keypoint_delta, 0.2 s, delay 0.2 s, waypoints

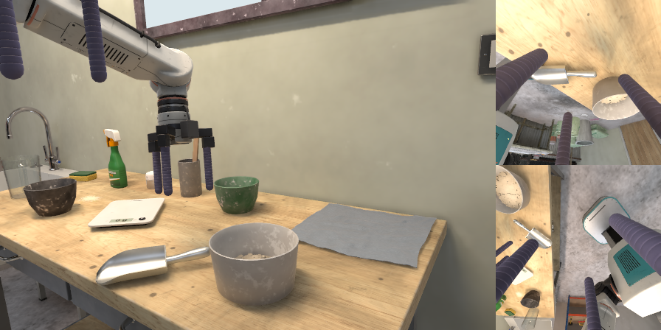R -213 -32 358, 0 100 0, 31 0 -95, 116. L -153 187 702, 3 98 -22, 92 6 40, 116. Camera 335, -1 20 98, 100 5 0

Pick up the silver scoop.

R500500500500500500500500500 L509506490496501507508496484
